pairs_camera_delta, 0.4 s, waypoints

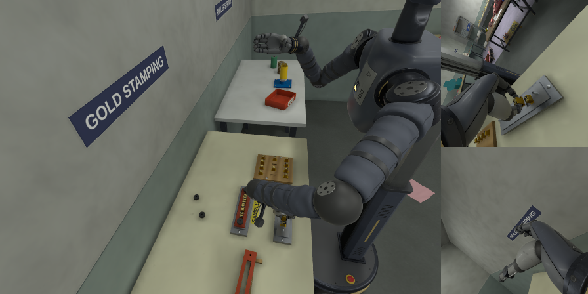R 192 -383 839, -29 50 -82, -94 -29 15, 96, tips 15 -12 123, 21 106 124, 4 106 125, -13 107 122, -28 104 102. L 252 272 902, 16 55 82, -97 -8 24, 4, tips 15 -32 124, 16 -58 126, 7 -45 63, -10 -43 56, -22 -42 51. Base. Camera 1726, -9 -76 -65

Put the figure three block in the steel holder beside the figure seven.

R: position x=+0 y=+0 z=+0 | L: position x=+1 y=+16 z=+11 rotation rx=-0.4 ry=+0.2 rz=-0.8 grip=-4 thumb thumb_x=+1 thumb_y=-9 thumb_z=-3 index index_x=+1 index_y=+10 index_z=-4 middle middle_x=+0 middle_y=+0 middle_z=+0 ring ring_x=+0 ring_y=+1 ring_z=+0 little little_x=+0 little_y=+0 little_z=+0 | base forward=+0 left=+0 turn_left=+0.0
